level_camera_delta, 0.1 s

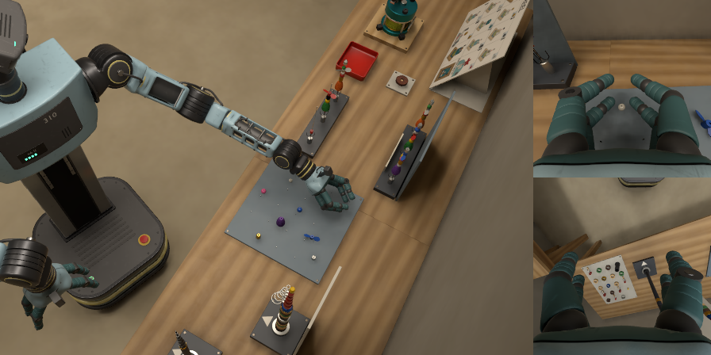R -373 1107 292, 0 100 0, 75 0 66, 112, tips 19 -66 131, 19 66 131, -19 66 131, -19 -66 131. L 292 1404 662, 78 37 -50, -54 0 -84, 21, tips 19 19 131, 19 -18 131, -19 -18 131, -19 19 131. Base. Camera 2239, 4 88 46, 100 -5 0

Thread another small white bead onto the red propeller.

R500500500 L501502500500500500500t500501500i500500500m500499500r500500500 B500500500
